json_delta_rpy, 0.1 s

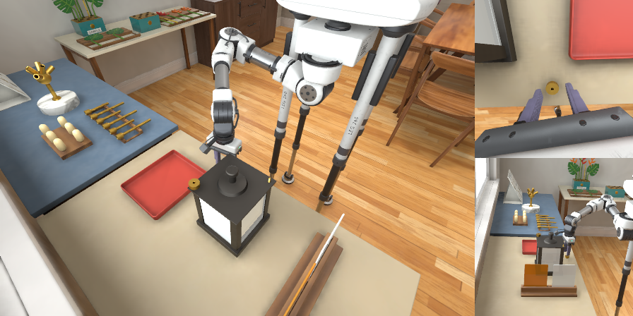R 572 -145 46, 2 -1 -100, 17 -99 1, 45. Base. Camera 995 247 662, -55 -43 -71, -61 79 -1

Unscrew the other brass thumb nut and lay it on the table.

{"arm": {"position": {"x": 17.8, "y": -11.3, "z": 15.8}, "rotation": {"roll": -0.5, "pitch": -5.2, "yaw": -8.8}}}
